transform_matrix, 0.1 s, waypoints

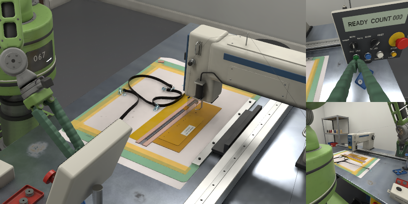R 711 -406 999, 68 1 -74, 1 -100 -1, 0. Camera 1454 -1282 1898, -43 73 -53, 85 52 4
matrix: 0.737 0.006 0.676 0.711 0.001 -1.000 0.008 -0.406 0.676 -0.006 -0.737 0.999; gripper: 0.000

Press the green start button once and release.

matrix: 0.734 0.003 0.680 0.720 0.001 -1.000 0.003 -0.406 0.680 -0.002 -0.734 0.996
